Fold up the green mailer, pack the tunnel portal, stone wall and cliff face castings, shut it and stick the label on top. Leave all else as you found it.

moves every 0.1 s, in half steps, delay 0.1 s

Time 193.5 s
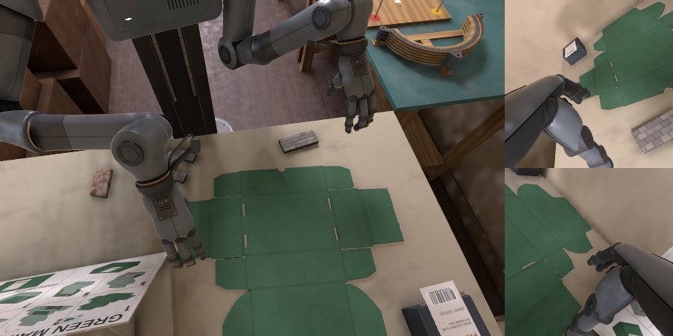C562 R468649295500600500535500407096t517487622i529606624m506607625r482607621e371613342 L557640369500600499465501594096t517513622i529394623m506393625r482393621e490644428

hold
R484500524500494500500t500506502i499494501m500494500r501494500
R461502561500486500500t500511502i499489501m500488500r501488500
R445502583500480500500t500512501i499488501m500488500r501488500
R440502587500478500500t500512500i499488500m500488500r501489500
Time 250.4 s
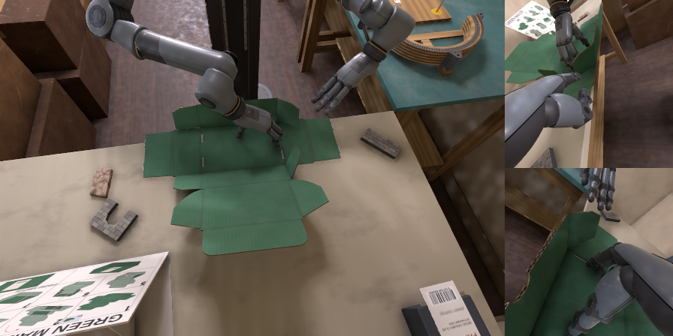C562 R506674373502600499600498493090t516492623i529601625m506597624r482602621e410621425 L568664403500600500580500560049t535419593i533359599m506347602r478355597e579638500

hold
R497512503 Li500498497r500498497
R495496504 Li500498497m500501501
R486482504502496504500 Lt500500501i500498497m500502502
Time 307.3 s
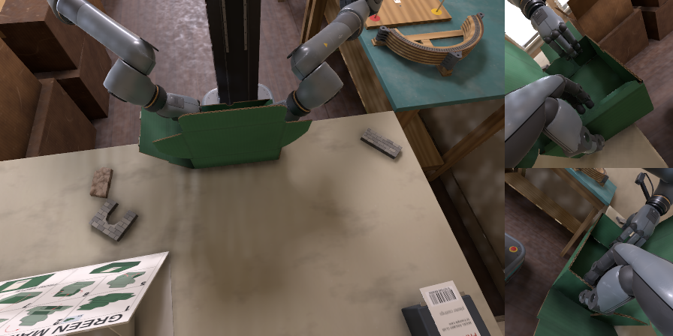C562 R459663374500600501599500512000t517536623i524550624m506550624r487549621e380599435 L514666369500600500599500512047t517483623i526421624m506419625r485425621e577621448

L509510500t500496500
L509508500t500495499i500503500m500502499r500501500
L509508500i500504500r500500501
L509508500t500496500i500505500m500503500
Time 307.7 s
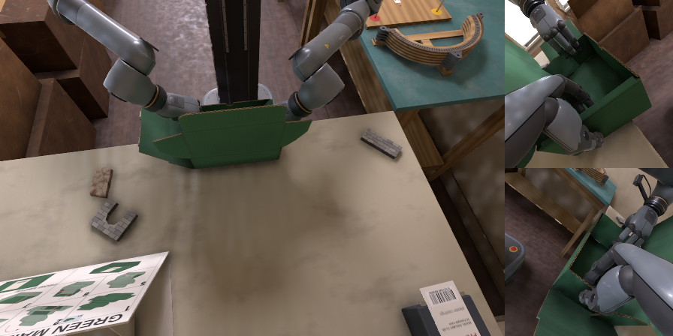C562 R459663374500600501599499512000t517536623i524550624m506550624r487549621e380599435 L515667369499600500599501513042t517479623i527421624m506420624r485424620e577622449

Ri499493497r500496498 L511508500t500497500r500501500
L512508501
L512508501
L511508500
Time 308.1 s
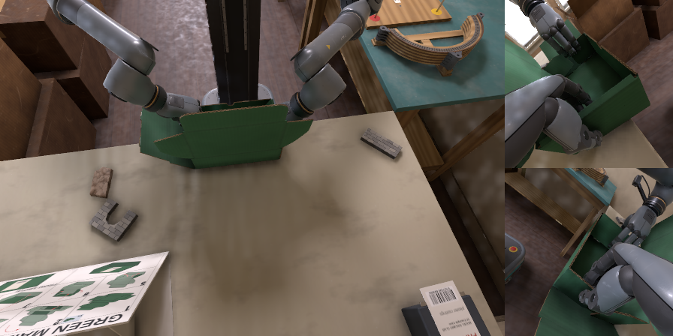C562 R459663374501600501599499512000t517536623i524551624m506550624r487548621e380599435 L516667369499600500599501513039t517477623i526422624m506421624r485424621e578622450

Lt500499500
L509508500t500499500
hold
hold
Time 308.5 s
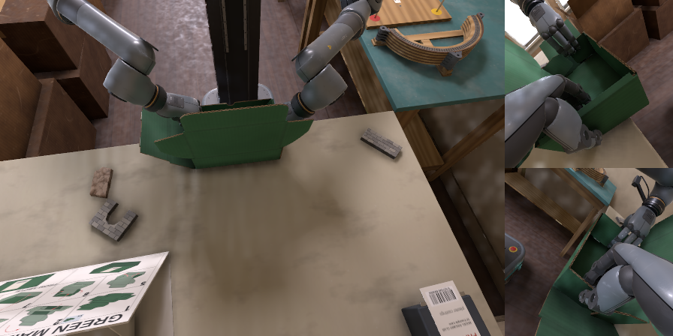C562 R459663374501600501599499512000t517536623i524551624m506550624r487548621e380599435 L517668369499600500599501513038t517476623i526422624m506421624r485424621e578622450

hold
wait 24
L504506498501500502500
L502506499499500507500
L499504498500498509500
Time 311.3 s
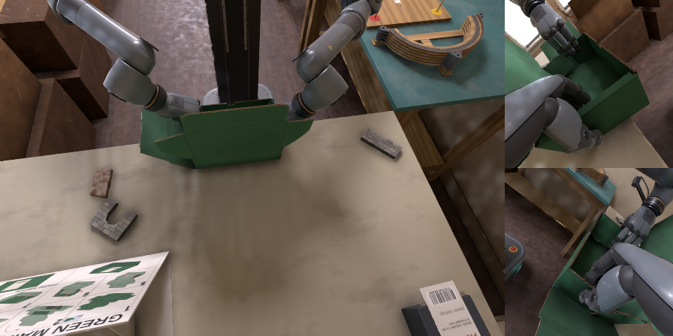C562 R459663374501600501599499512000t517536623i524551624m506550624r487548621e380599435 L517668369497600499599503513038t517476623i526422624m506421624r485424621e578622450

L497504499500498509500
L497504497500498509500t500496500i500505500m500503500
Lt500494499
Ri500494498m500494497r500496498 L499504498t501492499m500503500r500501500
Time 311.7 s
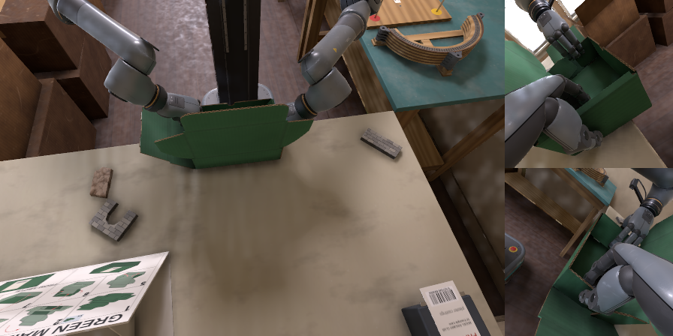C562 R459663374500600501599499512000t517536623i524551624m506550624r487548621e380599435 L516668369491600499599510514038t517478623i526424625m506423625r485425621e578623452

L500506500t501490498i500505499
L502506499499500498500t501489498i500506499m500503499r500501500
L504506500500500496500t501489498m500503499r500501500
L504508500502500495500t501489498i500507499m500504499
